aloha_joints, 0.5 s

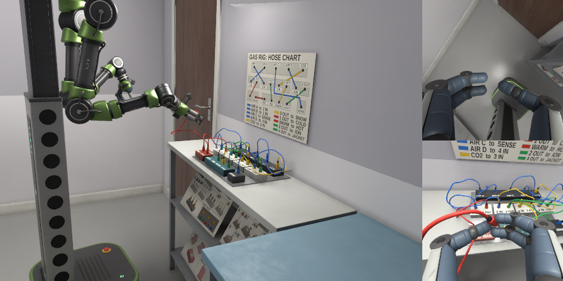R joints 14 -20 126 41 -64 58, 507 -270 1041, 79 -26 -56, -20 -97 17, 1, tips 0 -10 129, 12 12 131, -12 3 128. L joints 26 -14 140 27 -110 100, 358 341 1058, 11 33 -94, 48 -84 -24, 16, tips 0 17 130, 12 -16 131, -12 -16 130. Torso joints 743. Base. Camera -287 -1556 1334, 54 81 -24, 84 -55 3
[0.451, -0.245, 2.450, 0.475, -1.912, 1.749, 0.13, 0.000, 0.017, 0.130, 0.012, -0.016, 0.131, -0.012, -0.016, 0.130, 0.249, -0.357, 2.206, 0.714, -1.125, 1.007, 0.01, 0.000, -0.010, 0.129, 0.012, 0.012, 0.131, -0.012, 0.003, 0.128, 0.743, 0.000, 0.000, 0.000]

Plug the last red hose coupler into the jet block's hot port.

[0.452, -0.245, 2.451, 0.475, -1.912, 1.748, 0.13, 0.000, 0.018, 0.130, 0.012, -0.016, 0.131, -0.012, -0.015, 0.131, 0.532, -0.304, 1.927, 1.074, -1.104, 1.030, 0.00, 0.000, -0.007, 0.127, 0.012, 0.004, 0.127, -0.012, 0.003, 0.128, 0.743, 0.000, 0.000, 0.000]
